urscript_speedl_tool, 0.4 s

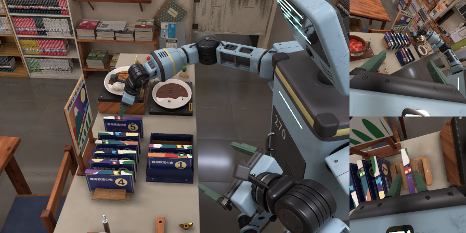R -220 823 1018, -42 91 1, 3 0 100, 33. L 111 499 424, -51 42 75, 63 -41 66, 110. Base. Camera 977, 1 64 77, 100 -2 0

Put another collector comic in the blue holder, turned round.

speedl(in_tool([-0.005, 0.000, 0.012, 0.00, 0.00, 0.00]), a=5) # right
rq_move(177) # right
speedl(in_tool([0.000, 0.000, 0.000, 0.00, 0.00, 0.00]), a=5) # left
rq_move(0) # left
set_base([0.000, 0.000, 0.000])
